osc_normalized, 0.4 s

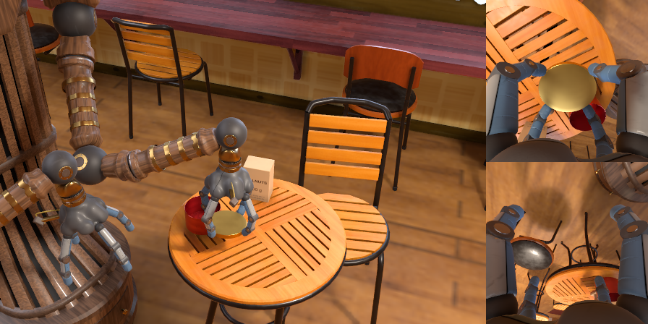R 496 -103 738, 18 10 -98, -1 99 10, 195, tips 0 -110 179, 109 0 179, 0 109 179, -109 0 179. L 693 194 749, 2 -9 -100, 0 -100 9, 108, tips 0 65 178, 64 0 178, 0 -62 178, -63 0 178. Camera 1440 -724 1841, -48 64 -60, 79 61 1

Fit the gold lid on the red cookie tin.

[0.000, 0.000, 0.000, 0.000, 0.000, 0.000, -1.00, 0.000, 0.000, 0.000, 0.000, 0.000, 0.000, 0.000, 0.000, 0.000, 0.000, 0.000, 0.000, -0.553, 0.183, 0.000, -0.079, 0.006, 0.001, 0.05, 0.000, 0.000, 0.000, 0.000, 0.000, 0.000, 0.000, 0.000, 0.000, 0.000, 0.000, 0.000]
